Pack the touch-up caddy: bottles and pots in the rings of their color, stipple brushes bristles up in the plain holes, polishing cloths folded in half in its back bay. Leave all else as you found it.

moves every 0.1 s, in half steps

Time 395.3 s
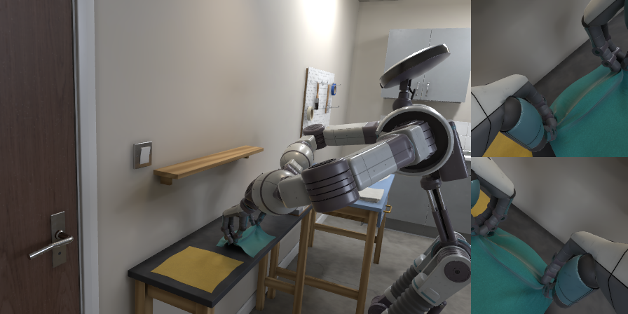C511 R531642624496600501406496534000t521549652i531565654m506564654e609557714 L508645584497600503577504437000t523451652i530437651m506441653e563554461

R492468503502496503500 L496456501502496503500
R491462504501496504500 L496452501502496503500
R490458507501496504500e503472510 L497450502503498505500
R491456509502498506500e501468509 L495450503503498505500
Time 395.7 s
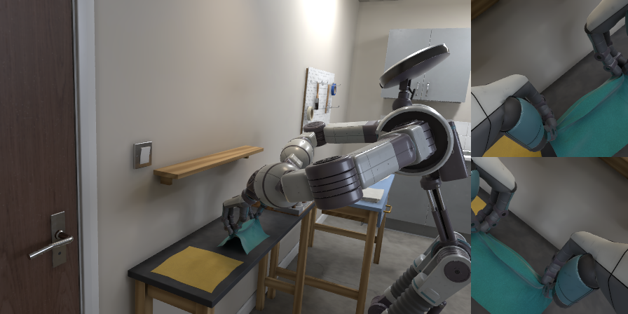C511 R529635625493600502405493531000t521549652i531565654m506564654e610553716 L507635584494600505579508439000t523450652i530437651m506441653e565552459

R490454507502498506500e500470507 L493452505503498505500
R489456508502500506500e503474508 L492452506503500505500
R488454511503500508500e503476508 L490454507505500507500
R490452510503500508500e503474508 L489452508505500507500
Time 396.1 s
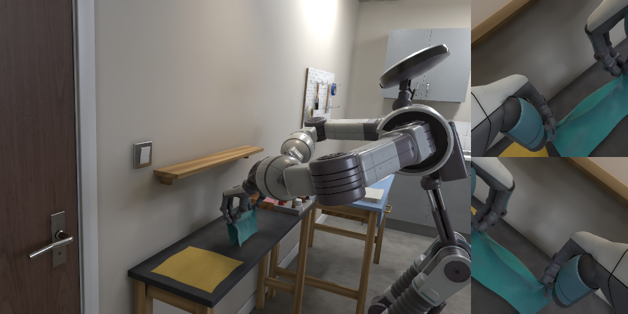C511 R527625627488599504406487530000t521549652i531565654m506564654e610547718 L505625586490599508579513440000t523450651i530437651m506441653e566549457

R491458509503500508500e503478508 L490460510505500507500
R490462510503500508500e505480507 L490462510505500507500
R490470510502500506500e505484507 L490470510505500507500
R490476510502500506500e505486507 L491476509503500505500
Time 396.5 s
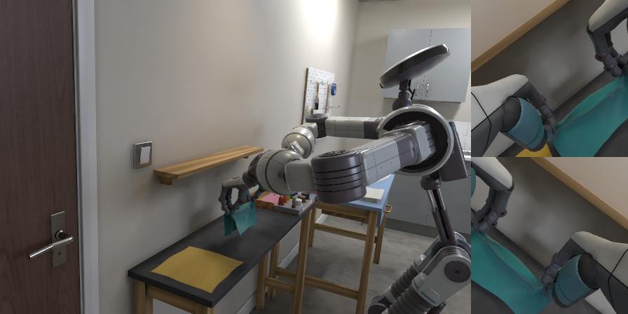C511 R525617629483598506406482530000t521549652i531565654m506564654e611543719 L503617588485598511578518440000t523450651i530437651m506441653e566548457

R493482510502500506500 L493484510502500503500
R493486510 L493484510502500503500
R496494505
R498498501 L498498501
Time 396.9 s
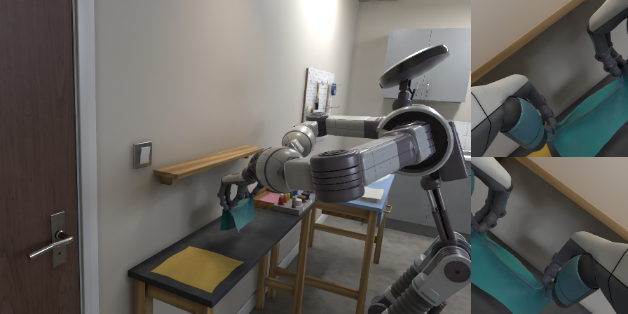C511 R523614631480598506407479530000t521549652i531565654m506564654e612541720 L502614590483598512578521440000t523450651i530437651m506441653e565548458

hold
hold
hold
hold
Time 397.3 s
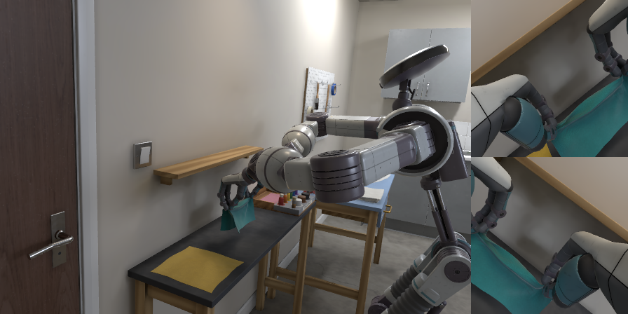C511 R523614631480598506407479530000t521549652i531565654m506564654e612541720 L502614590483598512578521440000t523450651i530437651m506441653e565548458

hold
hold
hold
hold
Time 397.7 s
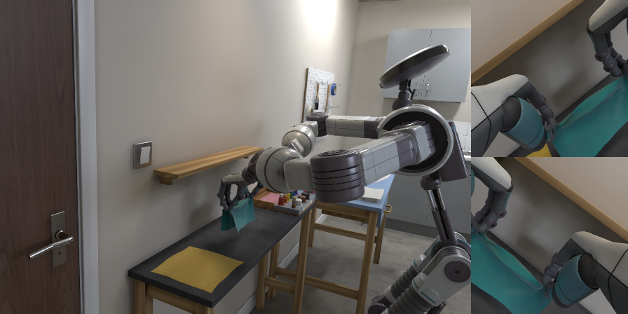C511 R523614631481598506407479530000t521549652i531565654m506564654e612541720 L502614590483598512578521440000t523450651i530437651m506441653e565548458

hold
hold
hold
hold
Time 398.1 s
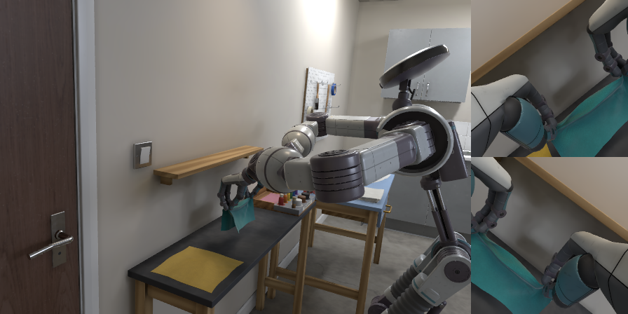C511 R523614631481598506407479530000t521549652i531565654m506564654e612541720 L502614590483598512578521440000t523450651i530437651m506441653e565548458

hold
hold
hold
hold
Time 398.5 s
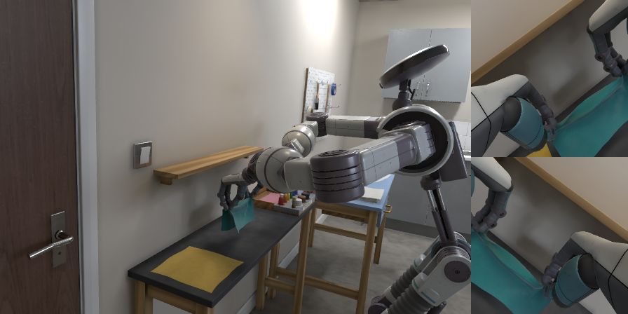C511 R523614631481598506407479530000t521549652i531565654m506564654e612541720 L502614590483598512578521440000t523450651i530437651m506441653e565548458

hold
hold
hold
hold
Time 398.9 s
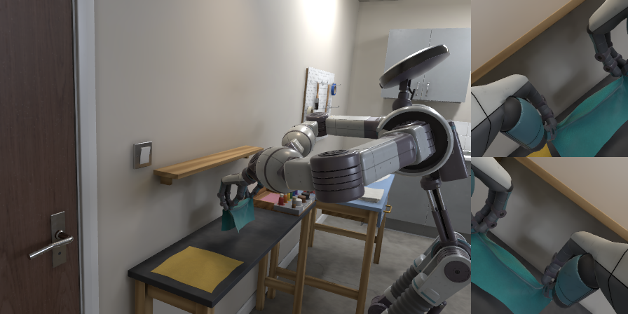C511 R523614631481598506407479530000t521549652i531565654m506564654e612541720 L502614590483598512578521440000t523450651i530437651m506441653e565548458

hold
hold
R502500506501500502500 L501498504501500502500
R504498512 L504498512
R507498520500500503500 L508498521501500502500
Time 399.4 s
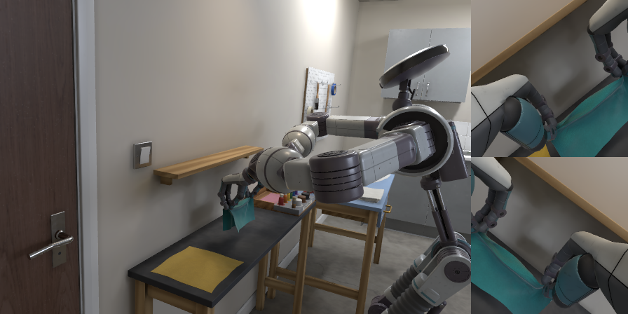C511 R524614632480598507407479530000t521549652i531565654m506564654e613541721 L502614591483598513577522441000t523450651i530437651m506441653e565548458

R508496529501500504500 L508496529502500503500e484502516
R512496541501500504500e530494528 L509494537503500505500
R516494547502500506500e536490533 L514494547503500505500
R518492556502500506500e546490541 L519494555503500505500
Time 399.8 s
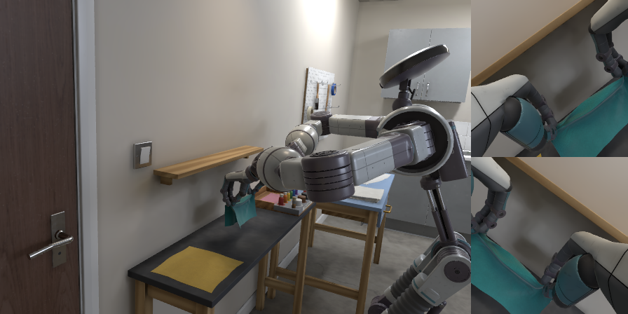C511 R526613641476597508408475529000t521549652i531565654m506564654e619540726 L504613599480597515577525441000t523450651i530437651m506441653e561549462

R522494563503500508500e553494546 L522494563505500507500
R522488573501500509500e563492551 L522490573506500508500
R526492577501500509500e572496552 L525492576506500508500
R524490579503500510500e574496548 L523490574506500508500
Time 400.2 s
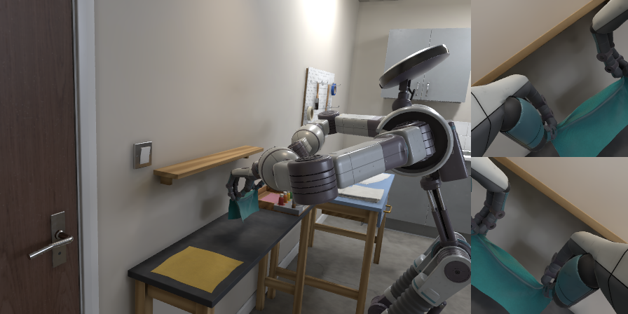C511 R531611656470595509410468529000t521549652i531565654m506564654e631539736 L509611614475595519575532442000t523450651i530437651m506441654e554554472

R525492573504500509500e570498543 L523490570506500508500
R522494565503500508500e563498536 L521492564506500508500
R520494559502500506500 L519494558505500507500
R518494556502500506500 L519494555503500505500
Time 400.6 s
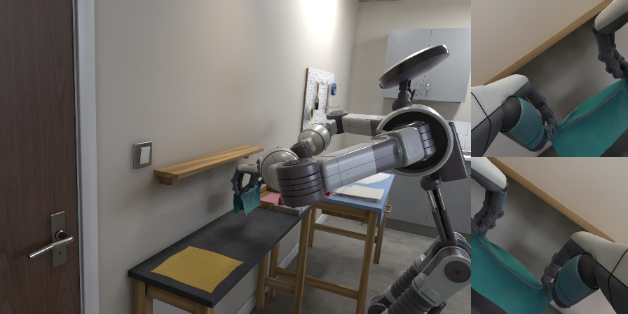C511 R535609669465593511411463528000t521550652i531565654m506564654e645539744 L514609627471593523574537444000t523449651i530437651m506441654e548559482

R521494557502500506500 L519496555503500505500
R522496558e559496524 L521496557503500505500
R523496557501502504500e562494525 L522496555503500505500
R522496555501500504500e562494522 L523496557503500505500
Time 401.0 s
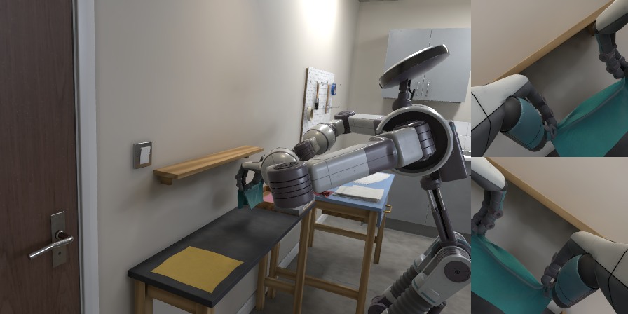C511 R540608681461591512413459528000t521550652i531565654m506564654e658538750 L518608639468591525573541445000t523449651i530437651m506441654e544564493

R525498556501500504500e568500523 L526500557
R528498563501500504500e572498522 L528500563502500503500e479520567
R530498570501500504500e578498520 L530498570503500505500e478520572
R531496571502500506500e579498518 L530496570e482520574
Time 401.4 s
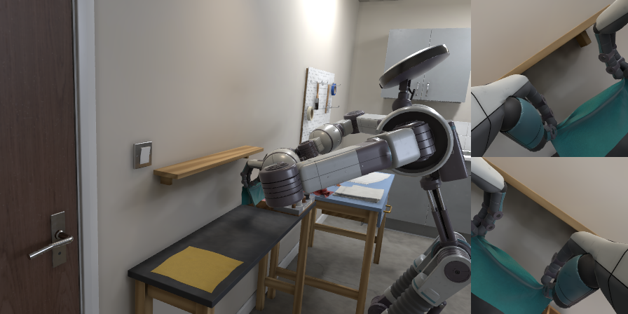C511 R546607694459590513414457527000t521550652i531565654m506564654e673538754 L524608652465590527572544446000t523449651i530437651m506441654e540568506

R530498567 L529496565502500503500e487520571
R527496562501500504500 L526494560503500505500e490518566
R523498557501500504500 L525498556e491518563
R524500554 L524502554502500503500e492518562
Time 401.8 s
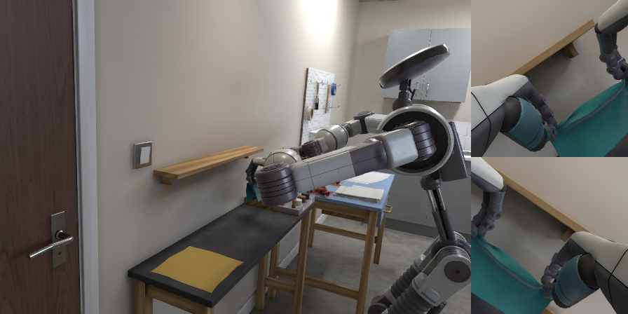C511 R551607707456589514415454527000t521550652i531565654m506564654e687538756 L529607665464589528571546446000t523449651i530437651m506441654e538572520

R524498554501500502500 L524500554
R523498557502500503500 L524500554
R525502556 L524502554501500502500
R526502557500500503500 L523500557502500503500e499510564
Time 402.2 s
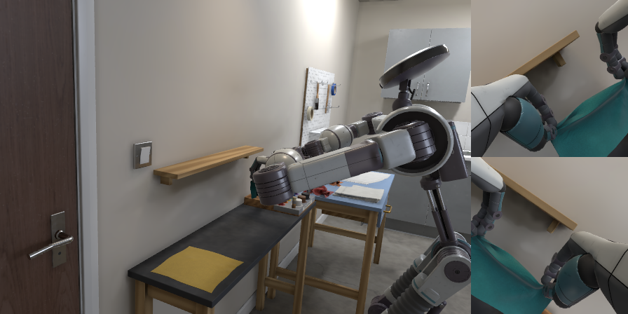C511 R556607718455588515416452526000t521550652i531565654m506564654e700538756 L534607676462588529570548447000t523449651i530437651m506441654e537576533

R526500560500500503500 L526500560e499508567
R528502566 L529500568502500503500e502510575
R531504574500500503500 L535504573e508516583
R535500583501500504500 L536500582501500504500e511512591
